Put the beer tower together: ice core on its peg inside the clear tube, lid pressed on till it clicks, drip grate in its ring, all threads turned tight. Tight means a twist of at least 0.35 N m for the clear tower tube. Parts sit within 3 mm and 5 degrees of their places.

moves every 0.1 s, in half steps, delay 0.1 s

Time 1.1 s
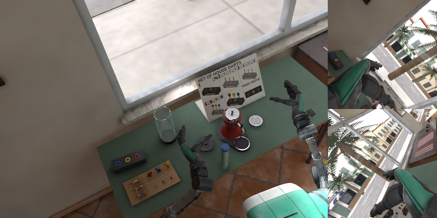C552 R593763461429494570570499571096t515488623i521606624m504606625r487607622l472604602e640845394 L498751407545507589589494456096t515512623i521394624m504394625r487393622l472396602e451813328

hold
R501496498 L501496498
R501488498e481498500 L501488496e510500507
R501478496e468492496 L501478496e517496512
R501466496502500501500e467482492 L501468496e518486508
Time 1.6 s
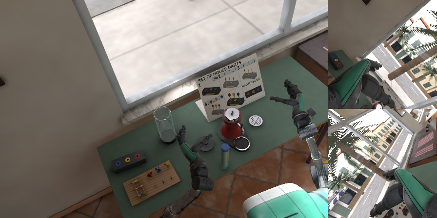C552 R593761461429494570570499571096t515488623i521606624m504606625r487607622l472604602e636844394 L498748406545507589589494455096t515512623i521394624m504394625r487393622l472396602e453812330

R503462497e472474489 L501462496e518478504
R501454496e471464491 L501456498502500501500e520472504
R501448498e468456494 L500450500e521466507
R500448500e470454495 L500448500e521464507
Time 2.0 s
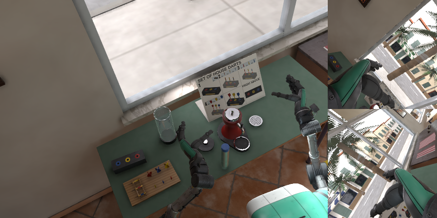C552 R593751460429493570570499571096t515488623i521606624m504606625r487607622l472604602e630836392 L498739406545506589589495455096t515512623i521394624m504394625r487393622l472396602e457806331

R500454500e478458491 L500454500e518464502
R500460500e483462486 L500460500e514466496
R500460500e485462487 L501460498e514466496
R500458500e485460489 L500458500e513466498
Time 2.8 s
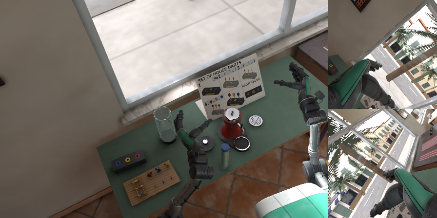C552 R593732460429493570570499571096t515488623i521606624m504606625r487607622l472604602e623819388 L498720406545506589589495455096t515512623i521394624m504394625r487393622l472396602e463791330

R500462500e488462490 L500464500e511468497
R500458500e486458491 L497460501e513464500
R499460502e486458491 L497458501e513464500
R499462502e487460489 L500460500e513464500
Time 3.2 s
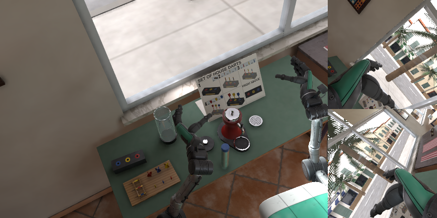C552 R593724460429493570570499571096t515488623i521606624m504606625r487607622l472604602e620810386 L498712406545506589589495455096t515512623i521394624m504394625r487393622l472396602e466784330

R500460500e487460489 L500462500498500499500e513464500
R500456500e486456491 L500458500e512462502
R500458500e485456493 L499458502e512462502
R497462501e488460492 L499462502e512466502
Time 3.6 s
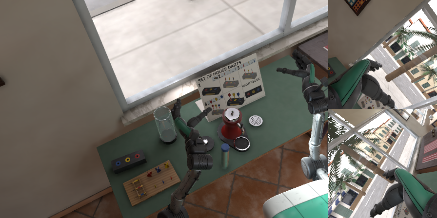C552 R593715460429493570570499571096t515488623i521606624m504606625r487607622l472604602e617801384 L498703406545506589589494455096t515512623i521394624m504394625r487393622l472396602e468776330

R497460501e485458493 L499460502e512466502
R500460500e485458493 L500460500e512466502
R500460500e485458493 L500462500e513466504
R502462501e485460493 L500462500e513468504
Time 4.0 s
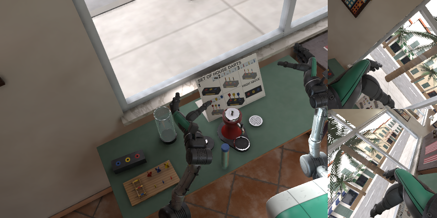C552 R593707461429493570570499571096t515488623i521606624m504606625r487607622l472604602e614792383 L498695406545506589589494455096t515512623i521394624m504394625r487393622l472396602e471769331

R500462500e483458495 L499462502e513466504
R500464500498500499500e481460494 L499464502e515468507
R499464502e479460493 L499464502e518470508
R499468502e480464490 L500468500e519474506
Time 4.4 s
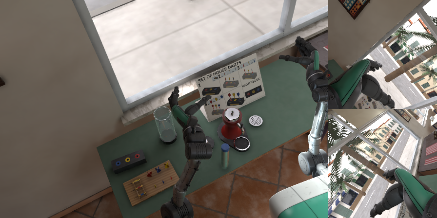C552 R593699461429494570570499571096t515488623i521606624m504606625r487607622l472604602e610784382 L498687407545506589589494455096t515512623i521394624m504394625r487393622l472396602e474762332

R500476500e481472488 L500476500e519482506
R501486498e478484491 L500486500e518492508
Re480494496 Le516500509
hold
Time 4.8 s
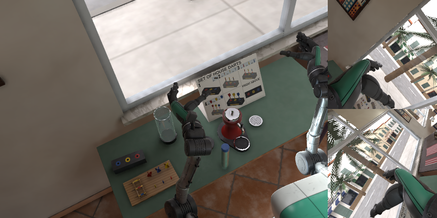C552 R593696461429494570570499571096t515488623i521606624m504606625r487607622l472604602e606780380 L498684407545506589589494455096t515512623i521394624m504394625r487393622l472396602e478761333

hold
hold
R500496500
hold
Rr500498500
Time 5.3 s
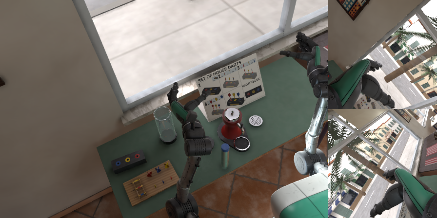C552 R593696461429494570570499571096t515488623i521606624m504606625r487607622l472604602e606780380 L498684407545506589589494455096t515512623i521394624m504394625r487393622l472396602e478761334

Ri501500500m501500500r500475500l501490505
Ri502500500m502500500r501445484l504460505
Ri502500500r502441458l507438483
Rr502463446l506449456
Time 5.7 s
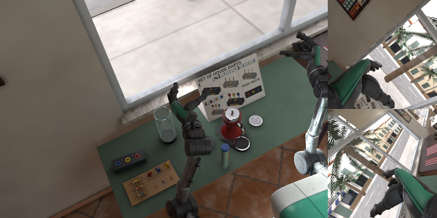C552 R593696461429494570570499571096t515488623i523605624m506606625r488551604l476561606e606780380 L498684407545506589589494455096t515512623i521394624m504394625r487393622l472396602e478761334

Rr501488463l503477457
Rl500498474
Rr500501497l500500494
R499504497t500503501i500494501m500497500r501501499l500501496
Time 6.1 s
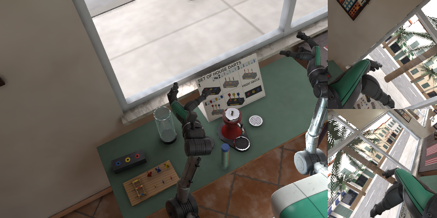C552 R593696461429494570570499571096t515488623i523606624m506606625r490540567l478538562e606780380 L498683407545506589589494455096t515512623i521394624m504394625r487393622l472396602e478761334

R492522493499498497500t500509501i500488501m500491500e520518490
R483544486497496495500t500511501i501486501m500488500e543534482
R476566482494496492500t500511500i501488500m500488500e570546472
R470582476492494491500t500511500i500490500m500488500e567550460
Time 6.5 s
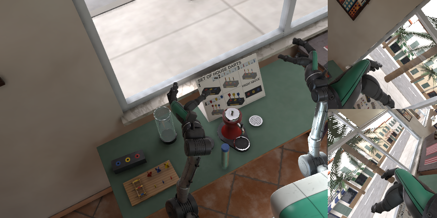C552 R590705458428498569569498572078t515499624i524590626m506594625r491541567l478539559e614786376 L498684407545506589589494455096t515512623i521394624m504394625r487393622l472396602e478761334

R467588473492492491500t500511500i500496500m500489500e550550449
R462594473493492489500t500507500i500496500m501495500e539548443
R462594473493492489500t500502500i500499500m501500500e530546438
R462594473493492489500t500511499i499493499m500495499r500500498l501500499e521542435
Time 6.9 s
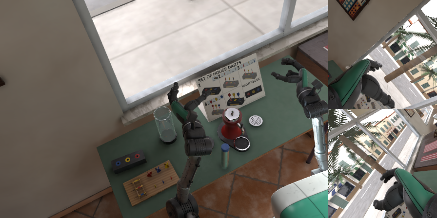C552 R582725453424506565565498576061t515509624i524584626m507585625r491541567l478539559e623796364 L498683407545506589589494455096t515512623i521394624m504394625r487393622l472396602e478761334

R464594474493492489500t500501500i500499500m500498500r499500500l501500500e517538434
R465594472493492489500t500510500i500496500m500494500r499500499l500500499e516532436
R467594473492492491500t500496500i500503500m500501500r500500501l500500501e516528436
R464592474492492491500i500502500e529520442
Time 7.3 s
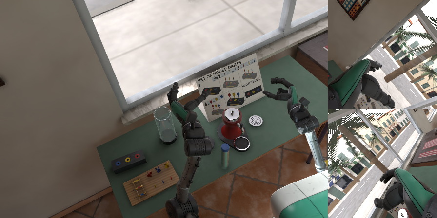C552 R574745447422515560561497579050t515516624i524581625m506581625r490541566l479539559e626804350 L498683407545506589589494455096t515512623i521394624m504394625r487393622l472396602e478761334

R464594474493492489500e532514447
R464594474493492489500e528510450
R464596474491492489500e527508454
R464594474493492489500e522506457
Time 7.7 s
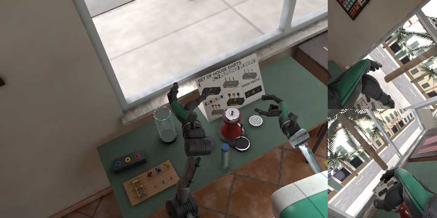C552 R567766441420524555556497583057t515511624i524583625m506583625r490541566l479539560e632806339 L498683407545506589589494455096t515512623i521394624m504394625r487393622l472396602e478761334

R464594474493492489500e512506456
R464594474493492489500e505506458
R464592474493494489500e502504461
R464594474490494491500e504502468
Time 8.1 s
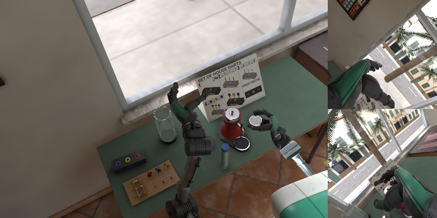C552 R559786435420533549551497586057t515511624i524583625m506583625r490541566l479539560e634807330 L498683407545506589589494455096t515512623i521394624m504394625r487393622l472396602e478761334

R464594474490492491500e512500481
R464594474493492489500e514498488
R464596474493492489500e504500487 L500500500
R464594474493494489500e496502486
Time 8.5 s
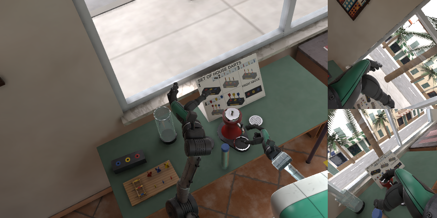C552 R551807429420542543546499589057t515511624i524583625m506583625r490541566l479539560e635807326 L498683407545506589589494455096t515512623i521394624m504394625r487393622l472396602e478761334

R466588475492494491500e504500501
R471578478494494492500e503500505
R480558485496496492500
R487538489497496495500
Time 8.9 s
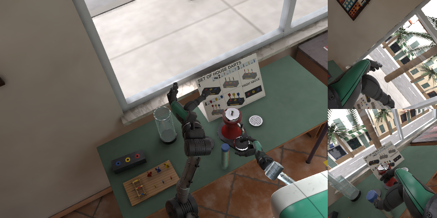C552 R545824424421548538543499590057t515511624i524583625m506583625r490541566l479539560e635808326 L498683407545506589589494455096t515512623i521394624m504394625r487393622l472396602e478761334

R492518493
R497506497
R501502498498500499500
hold
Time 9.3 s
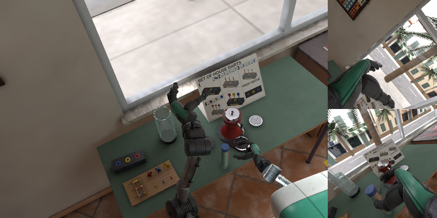C552 R544826423421549537542500591057t515511624i524583625m506583625r490541567l479539560e634808325 L498683407545506589589494455096t515512623i521394624m504394625r487393622l472396602e478761334

hold
R497502501t500501500i500499500m500499500
R488516511e496500518
R479530519e492500533
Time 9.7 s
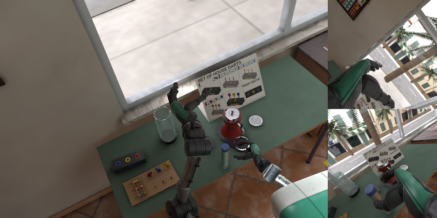C552 R543828424421550536542500591056t515511624i523582625m506583625r490541566l479539560e634808327 L498683406545506589589494455096t515512623i521394624m504394625r487393622l472396602e478761334

R474534523e480500531
R466530521e474500529
R463522518e476498534
R466520514e480498538
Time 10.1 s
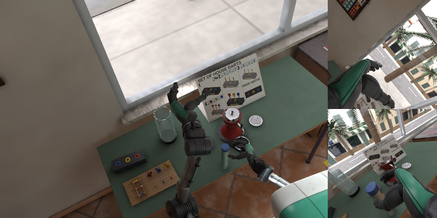C552 R537834428421549536542500591056t515511624i523582625m506582625r490541567l479539560e629808334 L498683407545506589589494455096t515512623i521394624m504394625r487393622l472396602e478761334

R470518514e484496537
R475516511e489494534
R487508508e495496522
Re498498508
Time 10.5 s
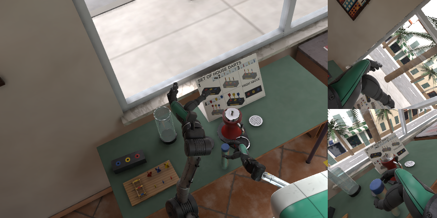C552 R531838431421549536542500591056t515511624i523582625m506582625r490541567l479539560e626807340 L498683407545506589589494455096t515512623i521394624m504394625r487393622l472396602e478761334

hold
R501500498t500503500i500497500m500498500
Rt500505500i500495500m500495500
Rt500505500i500495500
Rt500504500i500495500m500495500
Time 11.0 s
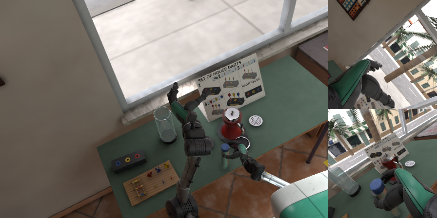C552 R531838431421550536542500591049t515515624i523579625m506579625r490541567l479539560e626807340 L498683406545506589589494455096t515512623i521394624m504394625r487393622l472396602e478761334

Rt500504500i500495500m500495500
Rt500504500i500495500
Ri500495500m500496500
Rt500503500i500495500m500496500
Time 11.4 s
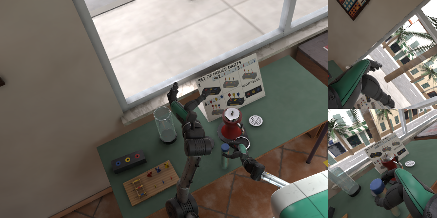C552 R531838431421550536542500591039t515519624i523573625m506574625r490541567l479539560e626807340 L498683407545506589589494455096t515512623i521394624m504394625r487393622l472396602e478761334

Rt499500500i501500500m500496500
Rt500499500i500501500m500496500
Rt500509499i499494499m500497499r500500499l500500499
Rt502528493i498485496m500489496r500500497l500500497
Rt504543483i498478493m499482492
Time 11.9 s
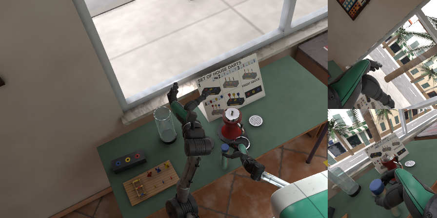C552 R531838431421550536542500591035t515521624i523570625m506570625r490541565l479539559e626807340 L498683407545506589589494455096t515512623i521394624m504394625r487393622l472396602e478761334

Rt505545480i497476492m499479491r500500497l501500497
R500494500t505545480i497475492m499478491r500500497l501501498
R500478500i497475491l501501498
R500458500r500500497l500500498
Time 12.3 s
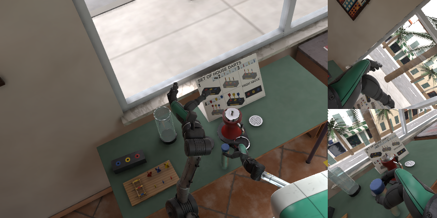C552 R532837431421550536542500591033t514522624i524570625m506570625r490541562l479540555e627807341 L498684407545506589589494455096t515512623i521394624m504394625r487393622l472396602e478761334

R500442500l500500498
R501438498r500500497l500500498e514494515
R501446498e512494516
R500462500r499501497l500501498
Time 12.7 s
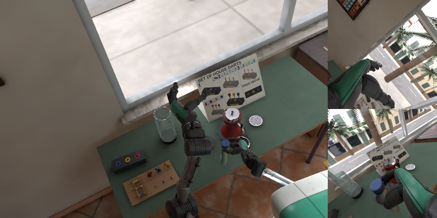C552 R532825431421550536542500591033t514522624i524570625m507570625r491540559l479540553e629806343 L498683407545506589589494455096t515512623i521394624m504394625r487393622l472396602e478761334

R500480500
hold
hold
R501498498t508545479r500502499l500501499
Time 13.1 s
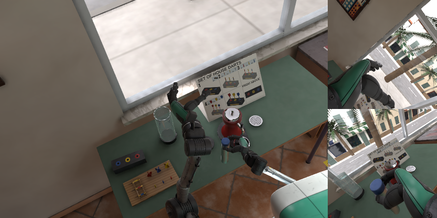C552 R531823431421550536542500591033t514522624i524570625m507570625r490541557l478541551e629805344 L498684407545506589589494455096t515512623i521394624m504394625r487393622l472396602e478761334

hold
hold
hold
hold
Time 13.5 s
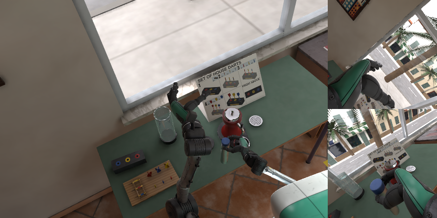C552 R532823431421550536542500591033t515522624i524570625m507570625r490543556l478542551e629805344 L498683407545506589589494455096t515512623i521394624m504394625r487393622l472396602e478761334

R501496498
hold
hold
hold
R506482514500502500500
